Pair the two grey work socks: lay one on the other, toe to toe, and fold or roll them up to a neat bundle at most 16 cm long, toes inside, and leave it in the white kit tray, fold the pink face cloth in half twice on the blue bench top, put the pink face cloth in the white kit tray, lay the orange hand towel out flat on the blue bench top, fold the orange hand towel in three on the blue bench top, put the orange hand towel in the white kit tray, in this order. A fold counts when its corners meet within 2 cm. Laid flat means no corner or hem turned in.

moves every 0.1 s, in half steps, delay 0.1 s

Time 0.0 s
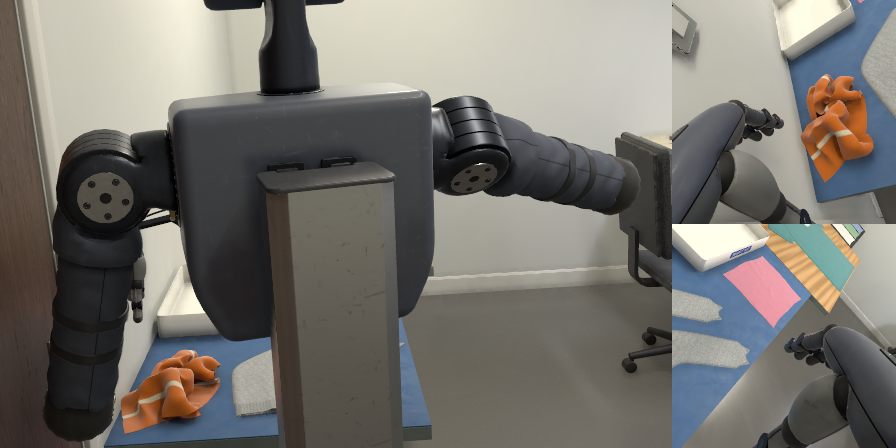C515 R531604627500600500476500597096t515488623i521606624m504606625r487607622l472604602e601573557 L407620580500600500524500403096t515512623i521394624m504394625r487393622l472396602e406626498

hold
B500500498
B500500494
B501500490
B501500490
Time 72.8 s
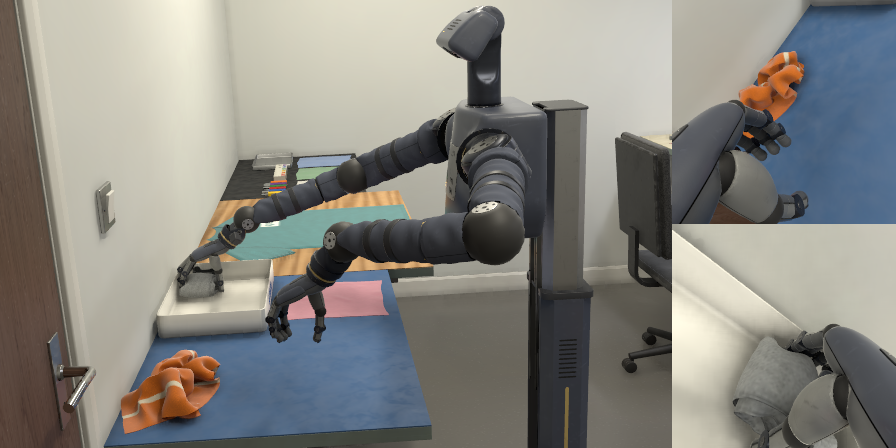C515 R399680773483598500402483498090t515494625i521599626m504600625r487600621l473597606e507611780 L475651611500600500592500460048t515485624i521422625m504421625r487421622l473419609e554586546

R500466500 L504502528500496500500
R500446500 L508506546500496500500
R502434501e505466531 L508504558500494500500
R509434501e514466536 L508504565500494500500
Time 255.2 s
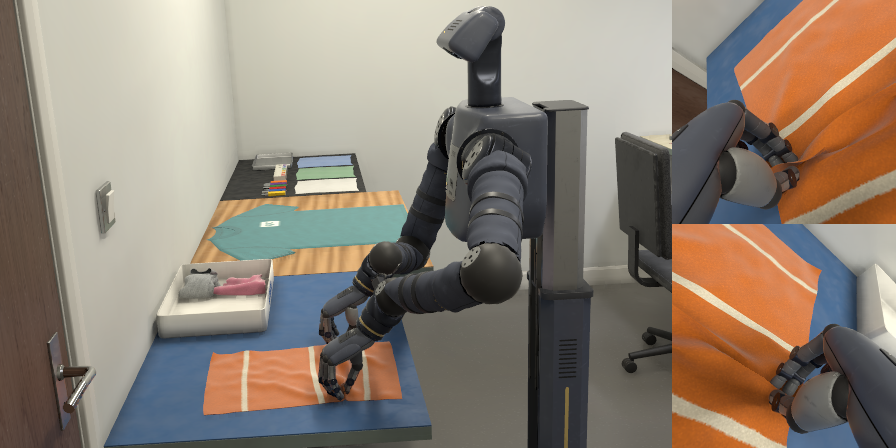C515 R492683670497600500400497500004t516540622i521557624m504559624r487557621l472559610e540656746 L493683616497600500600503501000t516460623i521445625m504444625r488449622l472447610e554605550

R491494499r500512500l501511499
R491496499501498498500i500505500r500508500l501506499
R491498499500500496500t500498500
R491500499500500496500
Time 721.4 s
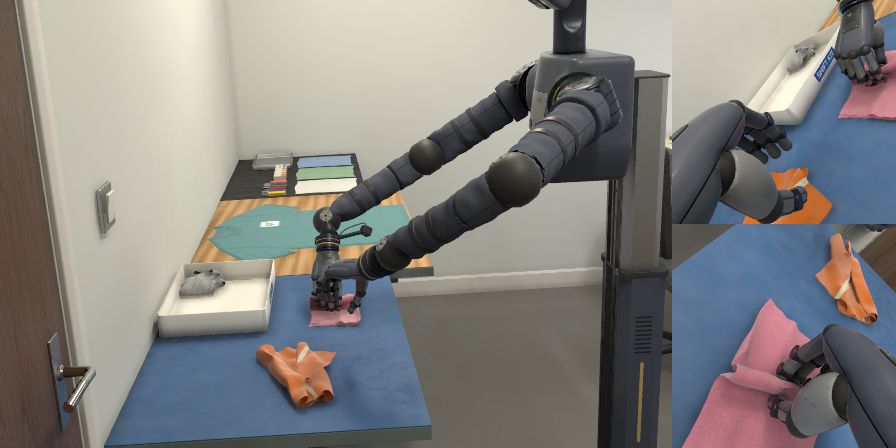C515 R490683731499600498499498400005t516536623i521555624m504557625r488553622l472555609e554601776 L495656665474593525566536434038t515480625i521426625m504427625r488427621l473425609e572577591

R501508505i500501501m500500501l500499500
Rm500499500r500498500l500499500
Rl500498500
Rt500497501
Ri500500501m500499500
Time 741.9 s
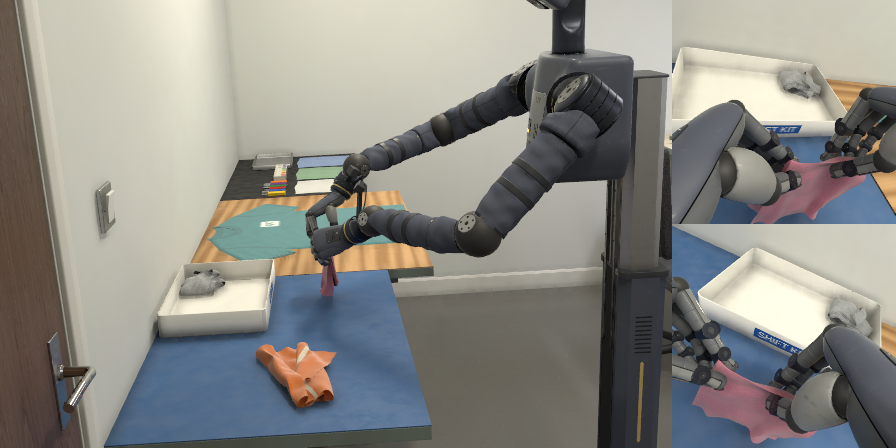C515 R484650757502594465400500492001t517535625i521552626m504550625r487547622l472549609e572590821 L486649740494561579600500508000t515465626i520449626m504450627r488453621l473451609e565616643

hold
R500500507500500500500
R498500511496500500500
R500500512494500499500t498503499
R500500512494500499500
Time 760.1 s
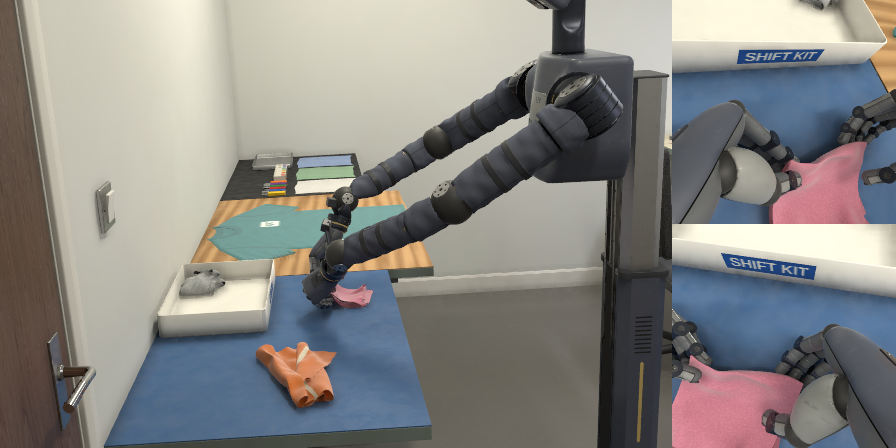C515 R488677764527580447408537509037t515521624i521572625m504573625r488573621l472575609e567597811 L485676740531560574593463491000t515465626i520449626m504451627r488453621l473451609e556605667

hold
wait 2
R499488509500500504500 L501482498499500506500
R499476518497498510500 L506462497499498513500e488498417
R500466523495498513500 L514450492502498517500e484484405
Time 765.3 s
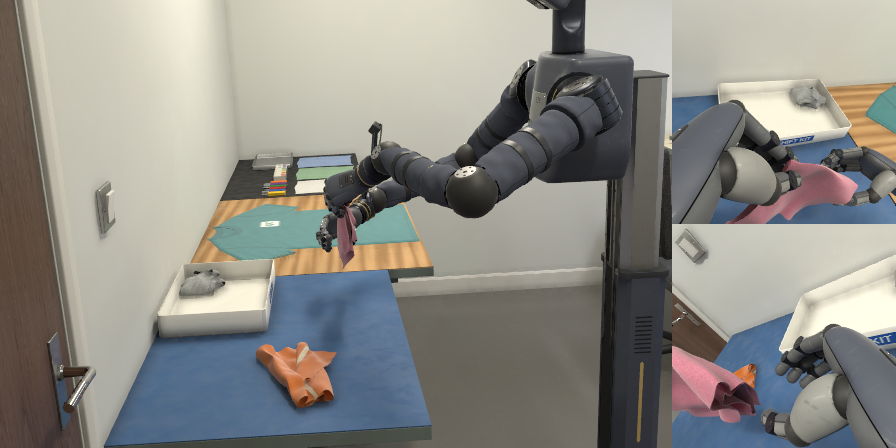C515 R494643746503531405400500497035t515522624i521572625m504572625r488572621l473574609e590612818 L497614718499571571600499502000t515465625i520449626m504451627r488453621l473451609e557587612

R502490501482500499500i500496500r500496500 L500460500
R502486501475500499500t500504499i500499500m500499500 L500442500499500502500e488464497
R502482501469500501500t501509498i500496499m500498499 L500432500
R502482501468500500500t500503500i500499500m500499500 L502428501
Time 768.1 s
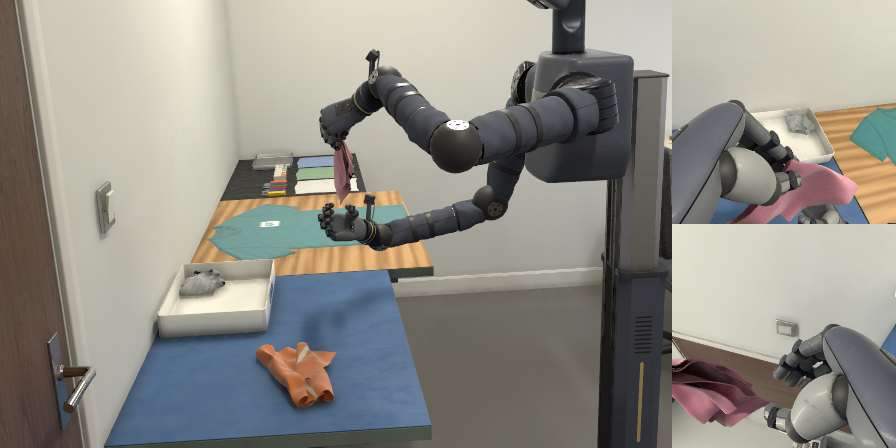C515 R496621734502442418400500498026t515526624i521567626m504568625r488568621l473570609e596634777 L497574719498571571600500502000t515465625i520449626m504451627r488453621l473451609e550565613

hold
hold
R499492486500496500500
R499486474500492500500
R499482469502490501500
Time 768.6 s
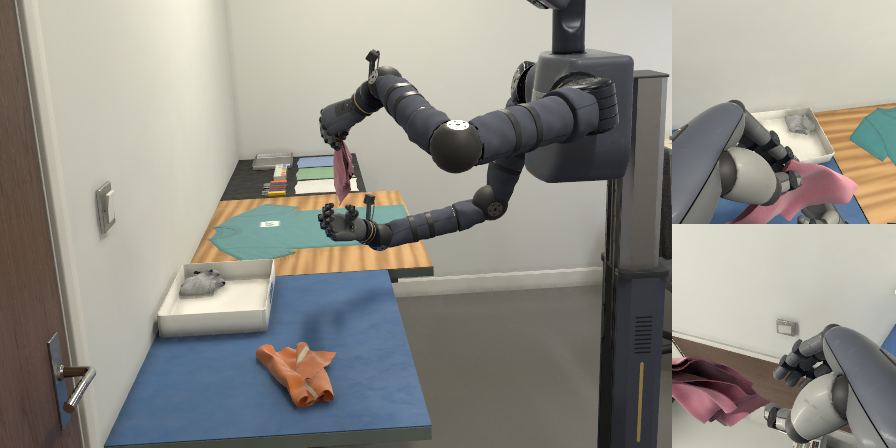C515 R496620732504442419400500495026t515526624i521567626m504568625r488568621l473570609e595634776 L497574719498571571600500502000t515465625i520449626m504451627r488453621l473451609e550565613

R500484472502492501500
R501484475500494500500
R503484479500494500500
R502484480500496500500
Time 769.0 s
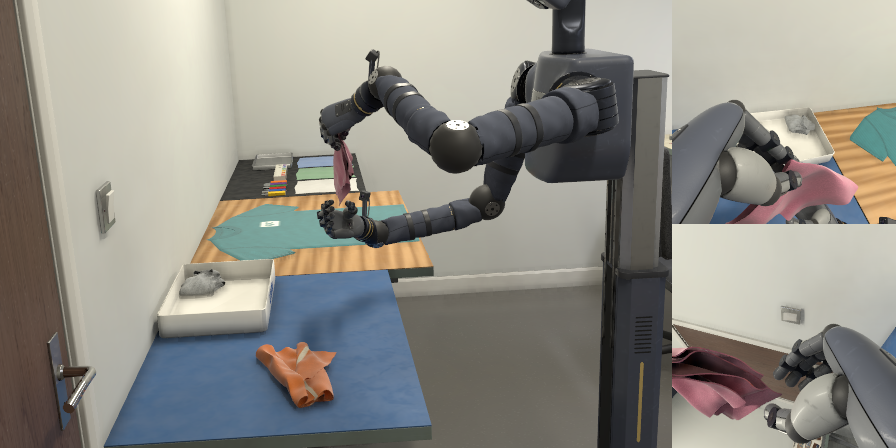C515 R496617726509443419401500490026t515526624i521567626m504568625r488568621l473570609e594633776 L497574719498571571600500502000t515465625i520449626m504451627r488453621l473451609e550565613

R501486482500498500500
R502492489500498500500
hold
R500500500
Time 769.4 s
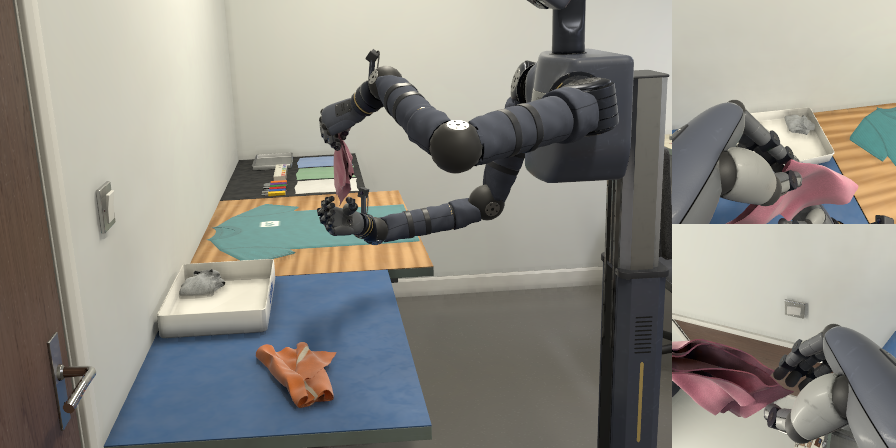C515 R496614723510443419401500488026t515526624i521567626m504568625r488568621l473570609e593633775 L497574719498571571600500502000t515465625i520449626m504451627r488453621l473451609e550565613

hold
Rt500501500i500497500m500499500r500499500l500498500
Rt500505500i500494500m500495500r500496500l500495500
hold
Ri500494500m500495500r500496500l500495500
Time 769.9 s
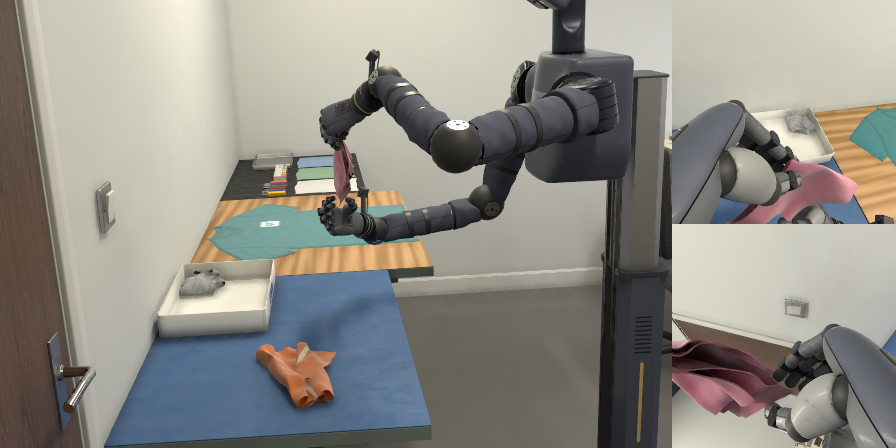C515 R496614723510443419401500488018t515530624i521562626m504564625r488565621l473566609e593633775 L497574719498571571600500502000t515465625i520449626m504451627r488453621l473451609e550565613

Rt500504500i500494500m500495500r500496500l500495500
Rt500504500i500494500m500495500r500496500l500495500
Ri500494499m500495500r500496500l500495500
Rt500504500i500493499m500495500r500496500l500495500
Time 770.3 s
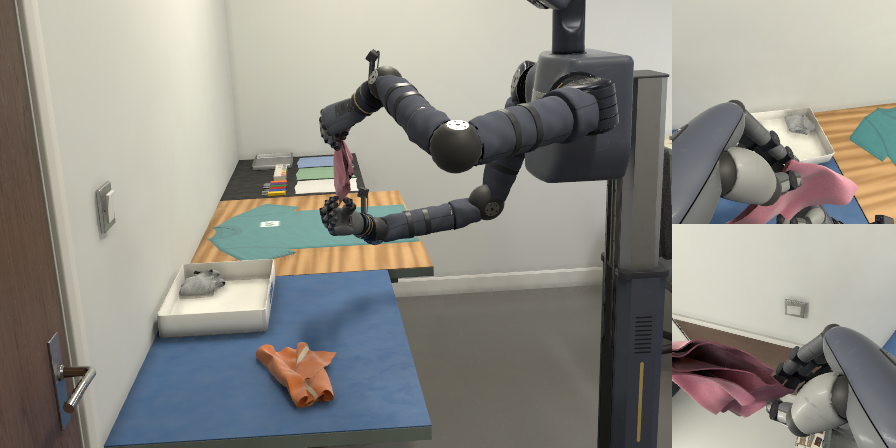C515 R496614723510443419401500488008t515534624i521555626m504558625r488561621l472561609e593633775 L497574719498571571600500502000t515465625i520449626m504451627r488453621l473451609e550565613

Rt500504500i500495500m500495500r500496500l500495500
Rt500504500m500495500r500496500l500495500
Rt500504500i500495499m500495500r500496500l500495500
Rt500505500m500495500r500496500l500495500
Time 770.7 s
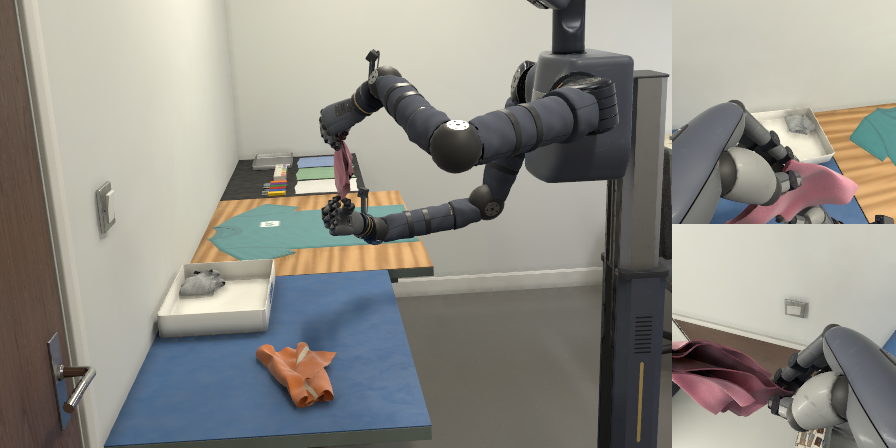C515 R496614723510443419401500488000t515537625i521551626m504552625r488556621l472554609e593633775 L497574719498571571600500502000t515465625i520449626m504451627r488453621l473451609e550565613

Rt500506500m500495500r500496500l500495500
Rt500508500m500495500r500496500l500496500
Rt501508498i499494498m500498499r500494500
Rt502515494i498490496m500496497
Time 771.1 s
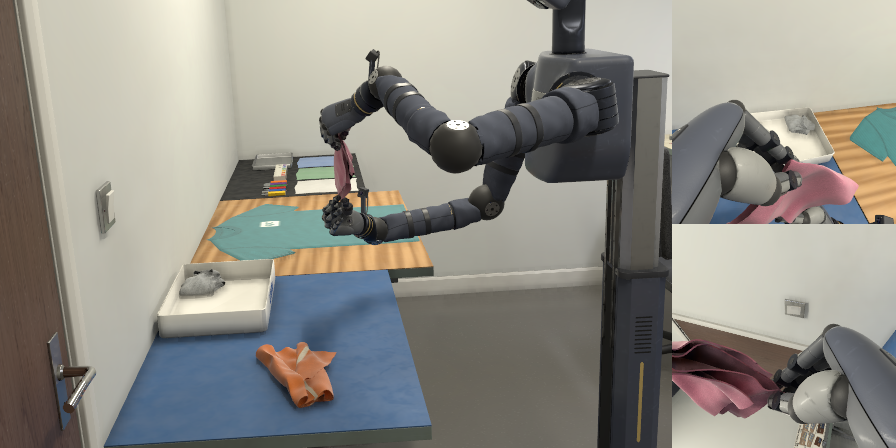C515 R496614723510443419401500488000t514539626i522551626m504548626r488551621l472549609e593633775 L497574719498571571600500502000t515465625i520449626m504451627r488453621l473451609e550565613

Rt502522491i498486494m501495497
hold
Rt503521492r500499500
hold
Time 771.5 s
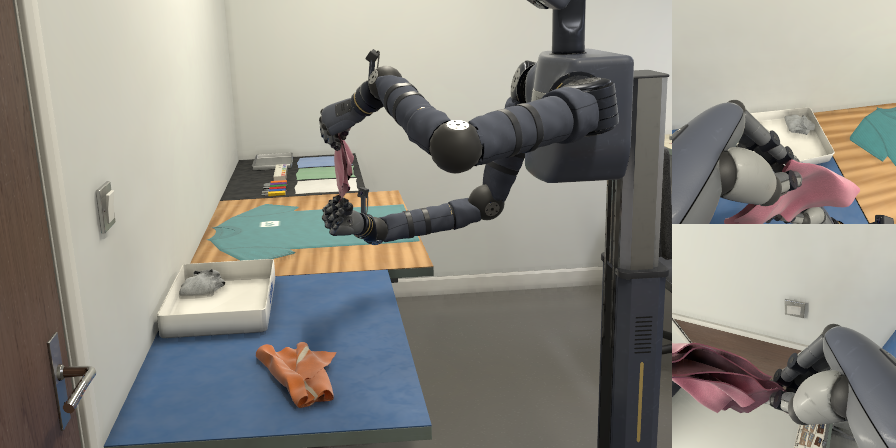C515 R496614723510443419401500488000t514541625i522551626m505545624r488547621l472549609e593633775 L497574719498571571600500502000t515465625i520449626m504451627r488453621l473451609e550565613

hold
hold
hold
R502498501
R500492507504500500500
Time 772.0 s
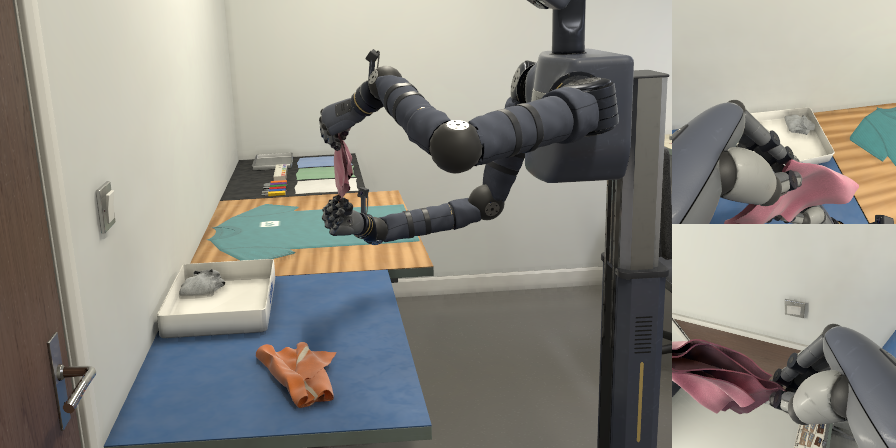C515 R496614723510443419401500488000t514541625i522551626m505545624r488547621l472549609e593633775 L497574719498571571600500502000t515465625i520449626m504451627r488453621l473451609e550565613

R500486516512500500500
R499482522515500502500
R500482523515500502500
R500482521513500501500
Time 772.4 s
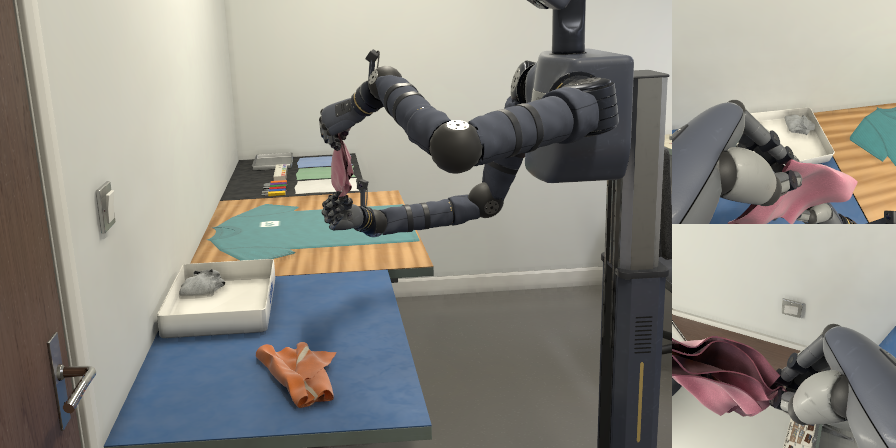C515 R496611726511450414401500488000t514541625i522551626m505545624r488547621l472549609e594632782 L497574719498571571600500502000t515465625i520449626m504451627r488453621l473451609e550565613

R500484516512500500500
R501490510508500502500
hold
R499500502500500500500
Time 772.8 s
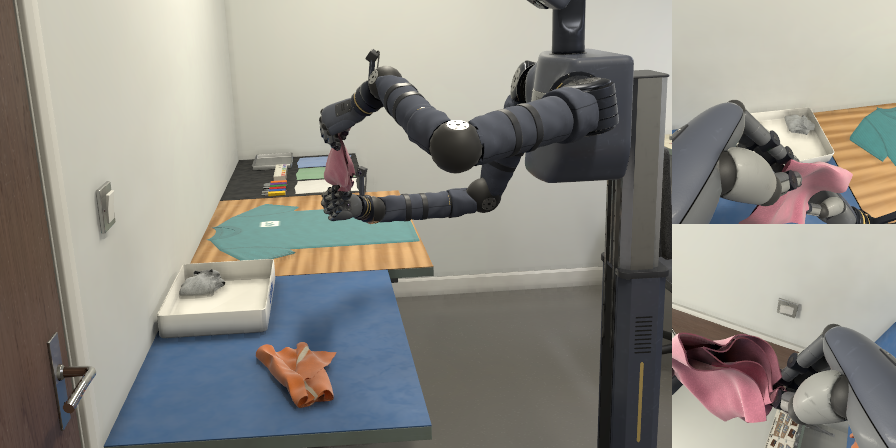C515 R496609729511456411401500488000t514541625i522551626m505545624r488547621l472549609e594631787 L497574719498571571600500502000t515465625i520449626m504451627r488453621l473451609e550565613

hold
hold
hold
hold
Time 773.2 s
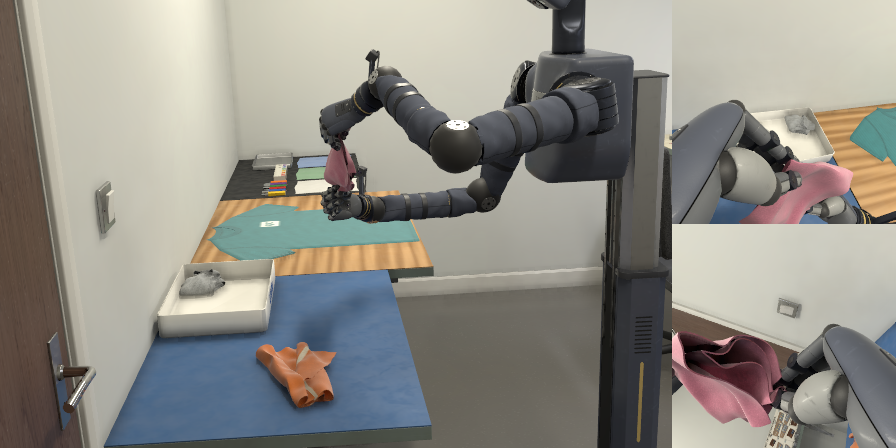C515 R496609729511456411401500488000t514541625i522551626m505545624r488547621l472549609e593631787 L497574719498571571600500502000t515465625i520449626m504451627r488453621l473451609e550565613

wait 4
R500494507509500501500e497492526 L501504498
R500486516518500501500 L500510496
R499478525524502502500 L501516491502500501500
R499474530530502504500 L502518489504500500500
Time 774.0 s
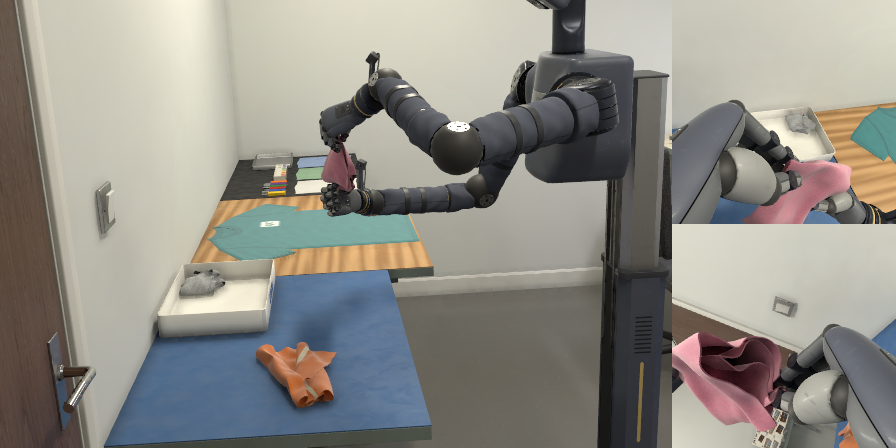C515 R496607732511467406401501488000t514541625i522551626m505545624r488547621l472549609e593628795 L497576718498570571600500502000t515465625i520449626m504451627r488453621l473451609e551567612

R501472531535502504500 L500520488504500500500
R500472528535502504500 L500522488504500500500
R499470525535502504500 L500522488504500500500
R499468522536502502500 L502524489507500500500
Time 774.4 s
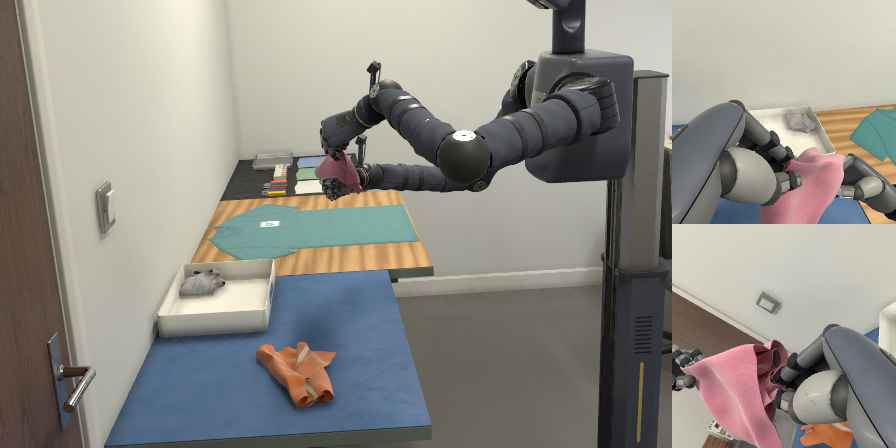C515 R496602738510493401401500490000t514541625i522551626m505545624r488547621l472549609e591618811 L497581715498568573600500502000t515465625i520449626m504451627r488453621l473451609e554571609

R499468518537502503500e482428571 L501524491507500500500
R502468513537502503500 L501526491506500501500
R501466510536502502500 L501528491506500501500
R500466507536500502500 L501528491507500500500
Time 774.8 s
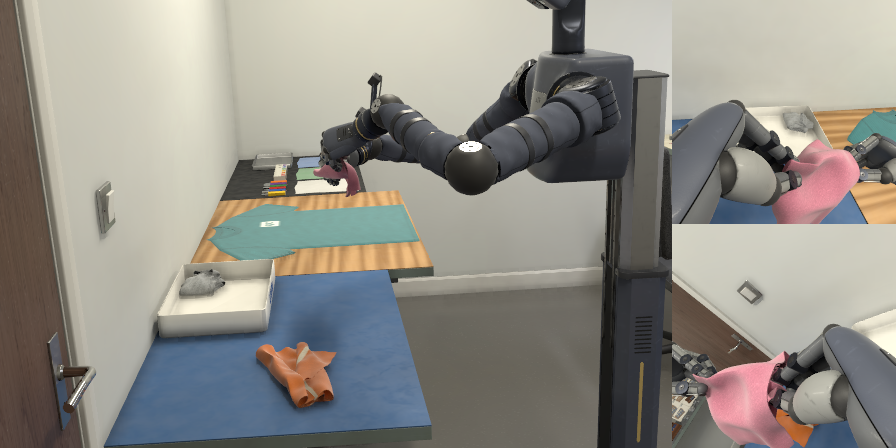C515 R496596741508521403400501492000t514542625i522552626m505545624r488547621l472549609e587602824 L497586713498564577600501502000t515465625i520449626m504451627r488453621l473451609e557576606

R500466504535500504500 L501528491507500500500e514514487
R499468502535502504500 L500528493507500500500
R501468498536502502500 L500528496507500500500
R501468498536502502500 L500526496507500500500
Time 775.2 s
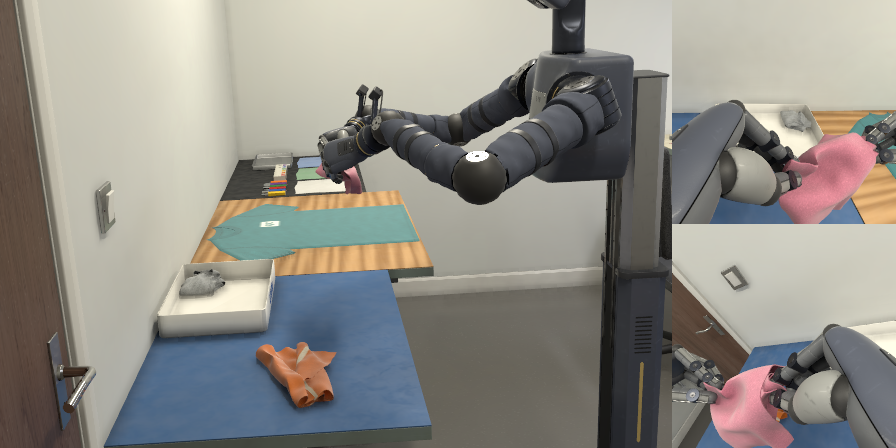C515 R496590742507546411400501493000t515542625i522552626m505545624r488547621l472549609e582589830 L497592712498560580600500502000t515465625i520449626m504451627r488453621l473451609e560580604

R500470496536502502500 L499526497509500501500
R501470491536502502500 L498526499509500501500
R501470487537502501500 L500526500509500501500
R502472485537502501500 L501526503511500502500
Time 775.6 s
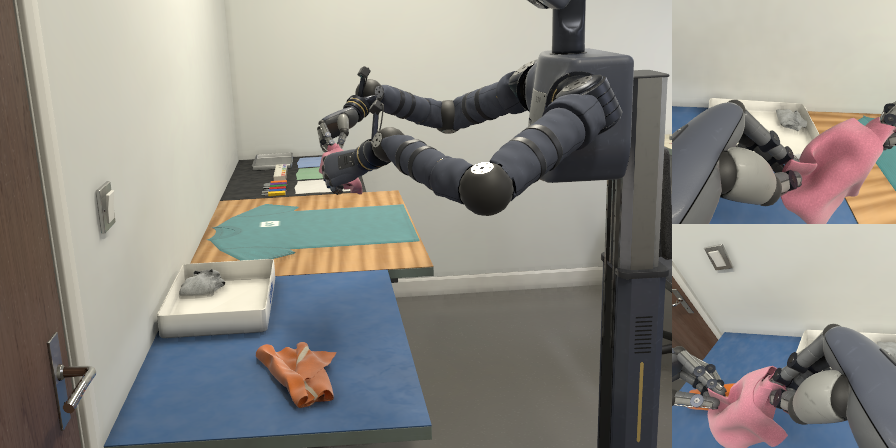C515 R496584741504568427400501495000t515542624i522552626m505545624r488547621l472549609e574580828 L497598712498554584600500502000t516465625i520449626m504451627r488453621l473451609e563585603

R500474484536502502500 L500528504512500500500
R501474482536500502500 L501526505510500499500
R501474482536500502500 L501524505510500499500
R500476484534502501500 L500524504511500502500
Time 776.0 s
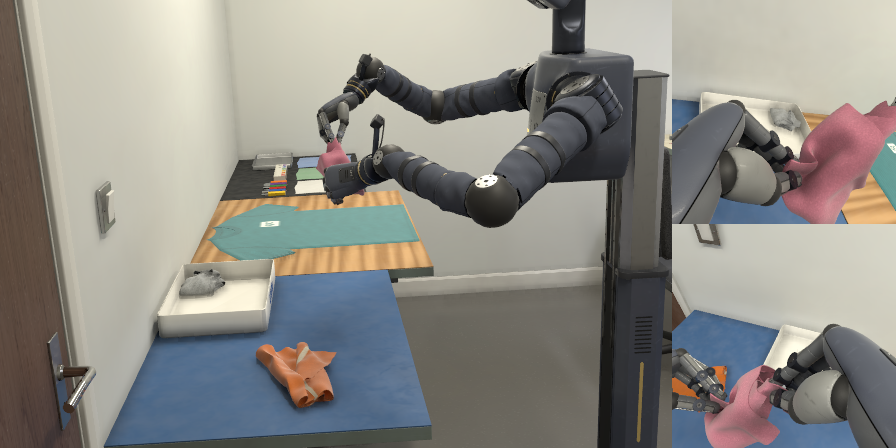C515 R496579738502586448400500496000t515542624i522552626m505545624r488547621l472549609e565572822 L497603713498547588600500502000t516465625i520449626m504450627r488453621l473451609e565591604

R501480487528502500500 L500520504509500501500
R502484489521502500500 L501516503507500500500
R501492494511500502500 L501508503
hold
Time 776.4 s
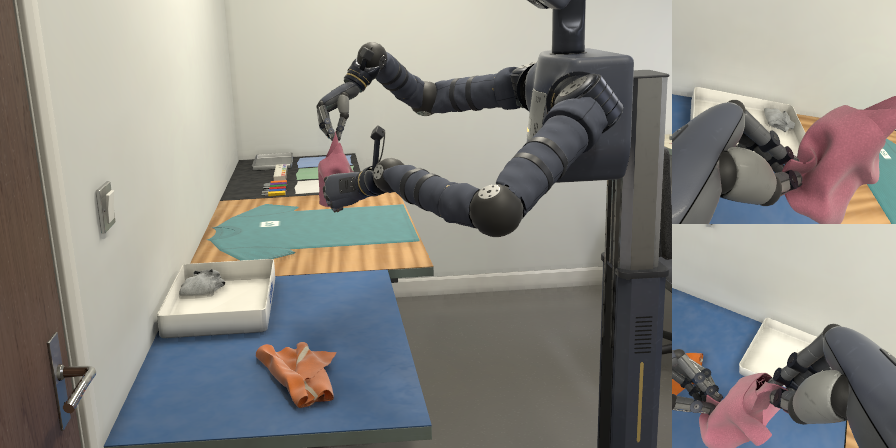C515 R496576736501593463400500497000t515542624i522552626m505545624r488547621l472549609e559567817 L497606714498542591600500502000t516465626i520449626m504450627r488453621l473451609e567594605

R501498503500500500500
hold
hold
Lt501483494i500509497m500503497r499496501l499497501
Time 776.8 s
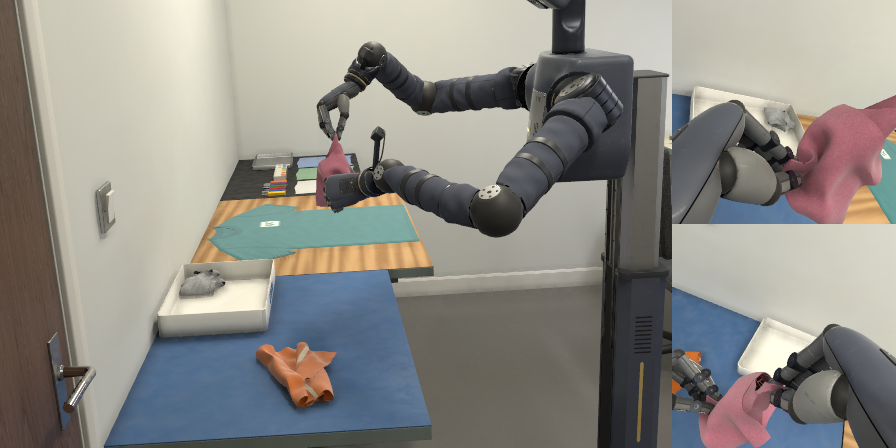C515 R496576737501593463400500497000t515542624i522552626m505545624r488547621l472549609e559567817 L497606714498542591600500502000t516465626i520449626m504450627r488453621l473451609e567594605

Lt500497497i501493501m500490500r499486502l498488501
R500498500 Lt499510499i500484500m500484499r499478500l498482501
Lt499514499i499481499m500481499r500483500l500482500
Lt499515500i499483498m500486499r501491499l501486499
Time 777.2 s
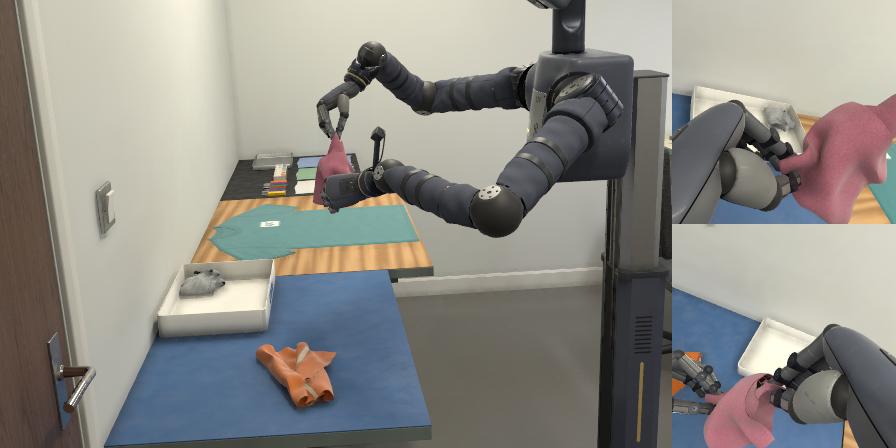C515 R496576737501593462400500497000t515542624i522552626m505545624r488547621l472549609e559567817 L497607714498543590600500502019t515471624i521437626m504436626r487434622l471435610e567594605

Lt500507500i500491499r501494499l501493499
Lt500502500l501495499
hold
hold
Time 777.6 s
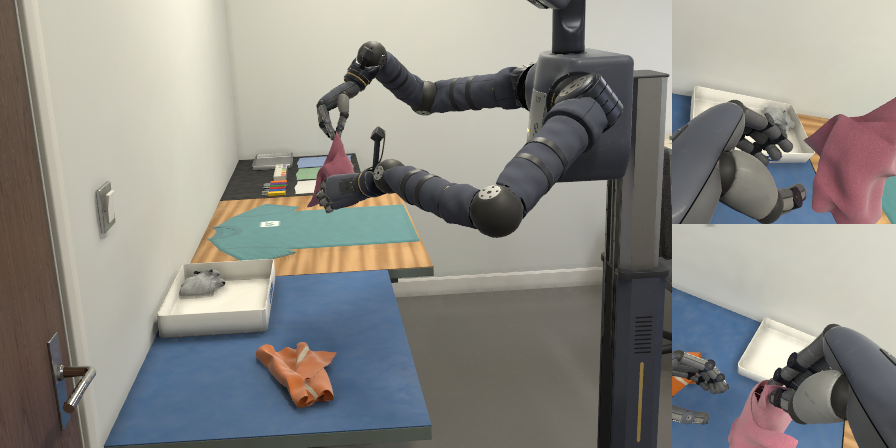C515 R496576737501593463400500497000t515542624i522552626m505545624r488547621l472549609e559567817 L497607714498543590600500502034t515478624i521428625m504429625r488429621l472426609e567594605

hold
L502498497
L503494479503500499500
L506490457504498500500e518480464
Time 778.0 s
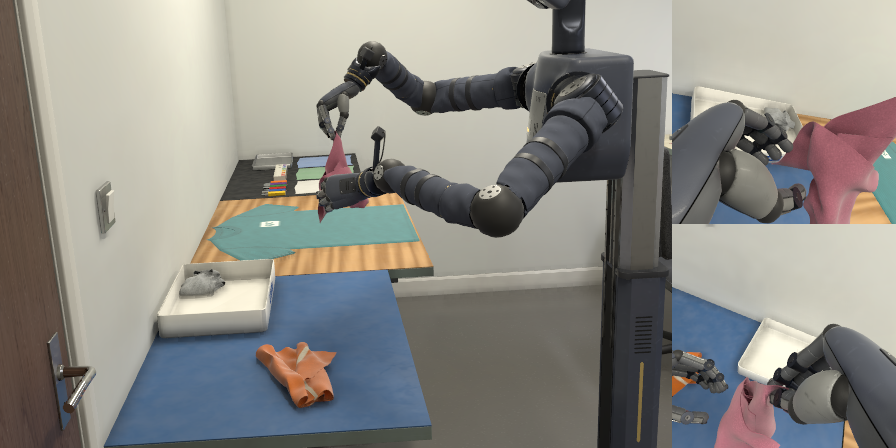C515 R496576737501593462400500497000t515542624i522552626m505545624r488547621l472549609e559567817 L497606713498542591600500502034t515478624i521428625m504429625r488429621l473426609e568594603

Re501492503 L510500439509498501500
L514514432513498501500
L518542441513494501500
L519564456512494500500
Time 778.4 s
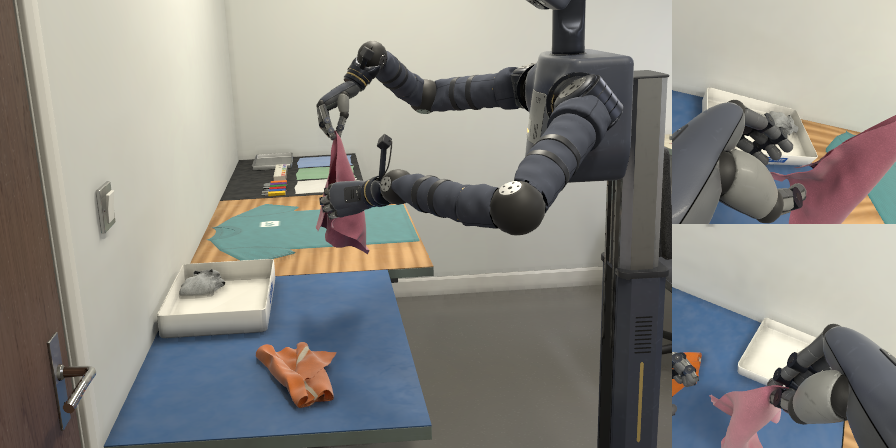C515 R496576736501593463400500497000t515542624i522552626m505545624r488547621l472549609e559566818 L500609699495534594600500505034t515478624i521428625m504429625r488429621l473426609e578593594

L519574467512494500500
L518572469511492502500
L516564472511492502500
L513550478509494501500
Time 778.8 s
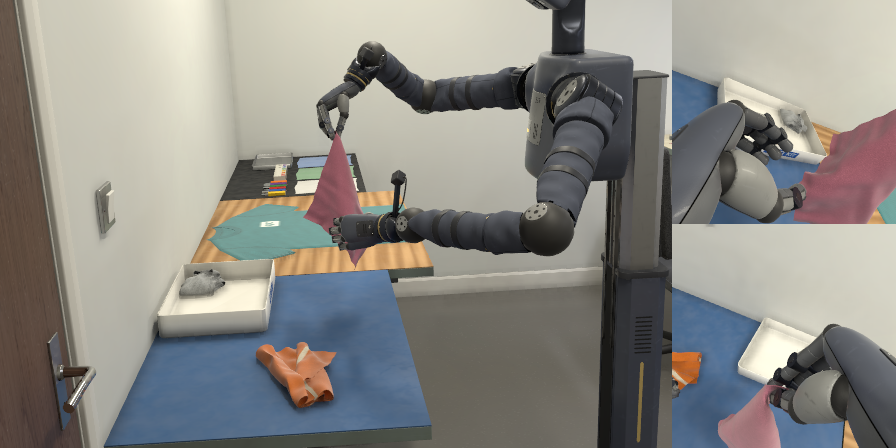C515 R496576737501593462400500497000t515542624i522552626m505545624r488547621l472549609e559566818 L504624692490527596599500510034t515478624i521428625m504429625r488429621l473426609e589603593

L507528488
hold
L499502502
hold
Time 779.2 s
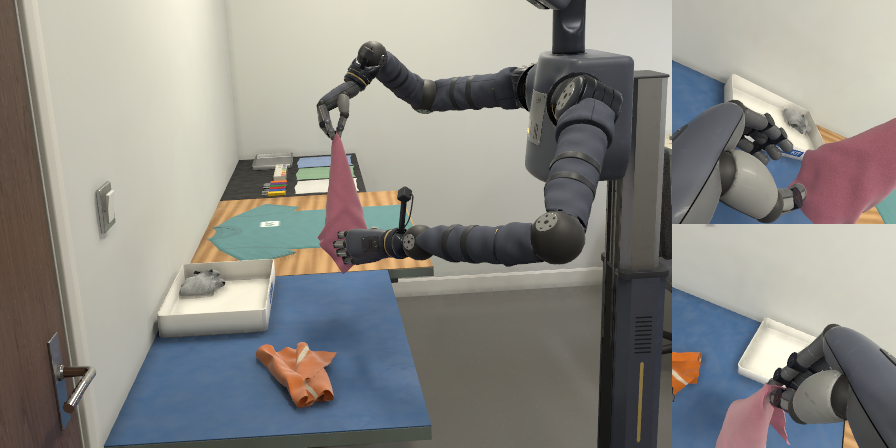C515 R496576737501593462400500497000t515542624i522552626m505545624r488547621l472549609e559566818 L504628691489525596599500511034t515478624i521428625m504429625r488429621l473426609e591605594

hold
hold
hold
hold
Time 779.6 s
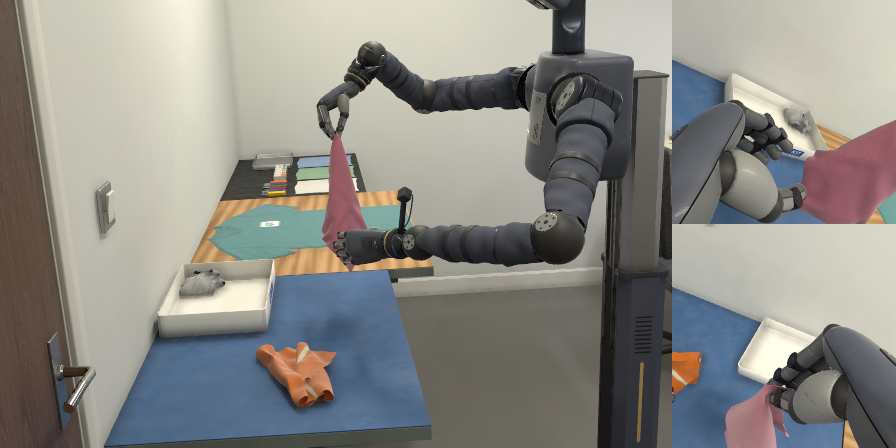C515 R496576737501593463400500497000t515542624i522552626m505545624r488547621l472549609e559566818 L505628691489525596599500511034t515478624i521428625m504429625r488429621l473426609e591605594

hold
hold
hold
hold
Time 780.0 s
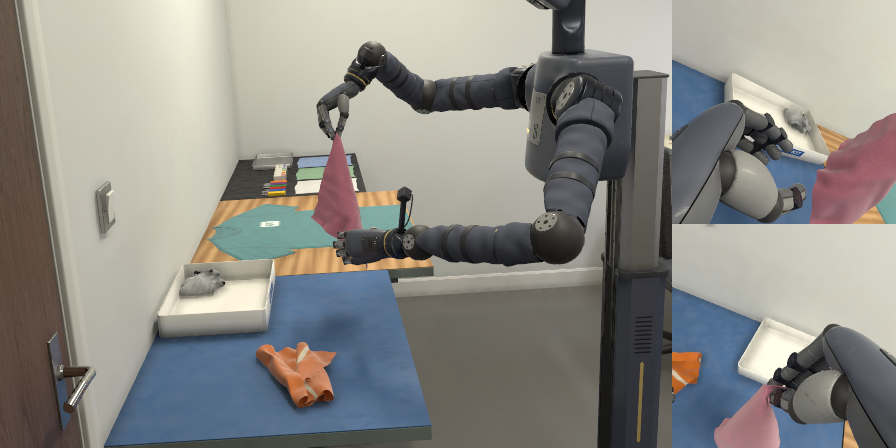C515 R496576737501593462400500497000t515542624i522552626m505545624r488547621l472549609e559566818 L504628691489525596599500511034t515478624i521428625m504429625r488429621l473426609e591605594

hold
hold
hold
hold
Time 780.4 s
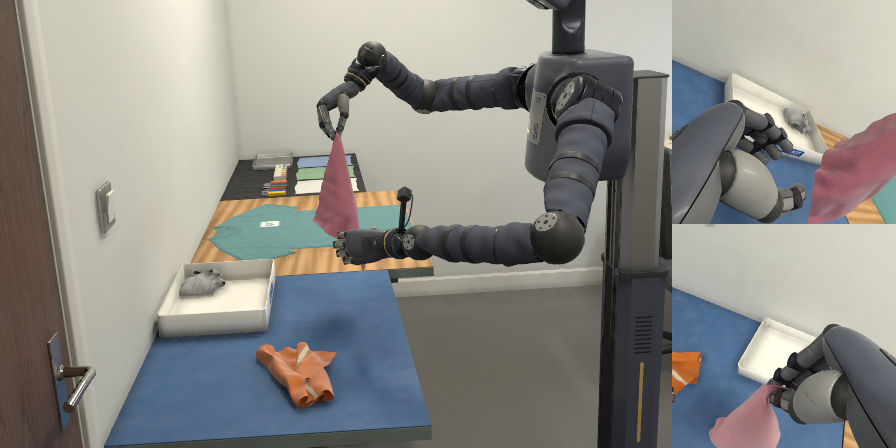C515 R496576737501593462400500497000t515542624i522552626m505545624r488547621l472549609e559566818 L504628691489525596599500511034t515478624i521428625m504429625r488429621l473426609e591605594

hold
hold
hold
hold
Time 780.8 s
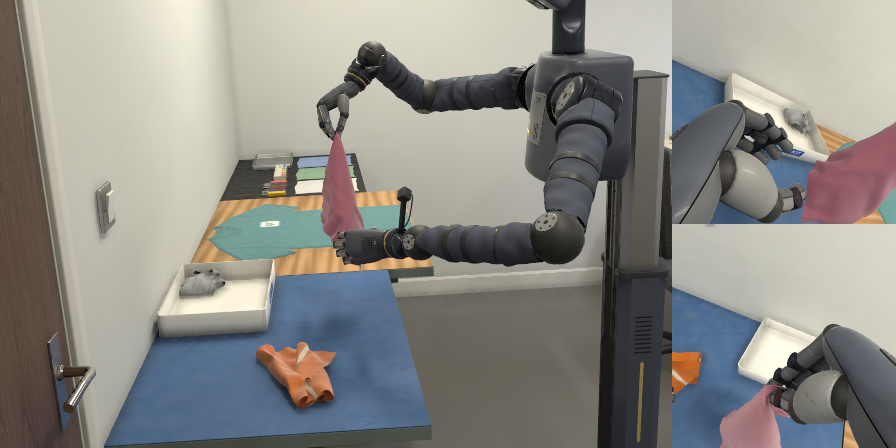C515 R496576737501593463400500497000t515542624i522552626m505545624r488547621l472549609e559566818 L504628691489525596599500511034t515478624i521428625m504429625r488429621l473426609e591605594

hold
hold
hold
hold
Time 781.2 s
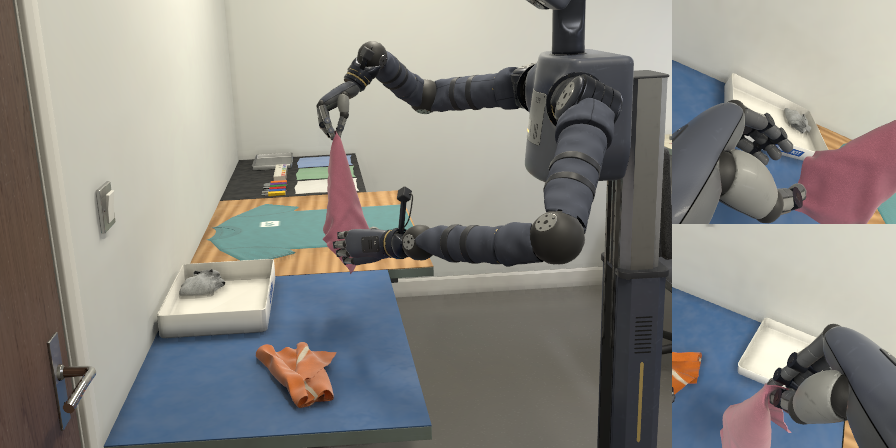C515 R496576737501593462400500497000t515542624i522552626m505545624r488547621l472549609e559566818 L504628691489525596599500511034t515478624i521428625m504429625r488429621l473426609e591605594

hold
hold
hold
hold
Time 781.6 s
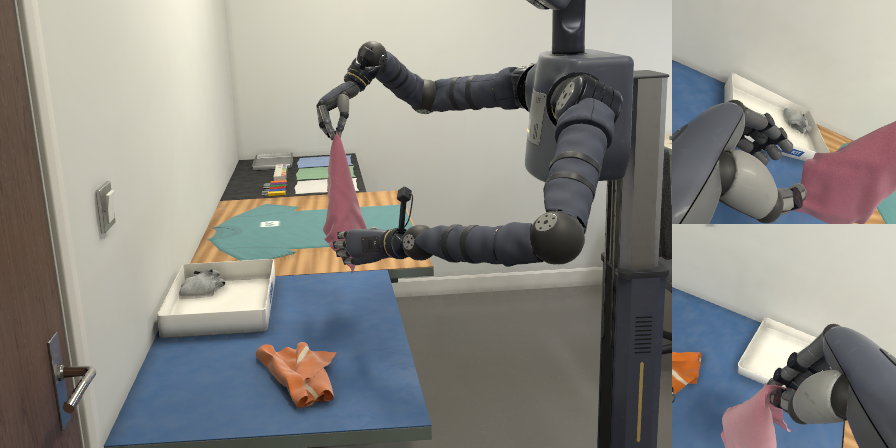C515 R496576737501593463400500497000t515542624i522552626m505545624r488547621l472549609e559566818 L504628691489525596599500511034t515478624i521428625m504429625r488429621l473426609e591605594

hold
hold
hold
hold
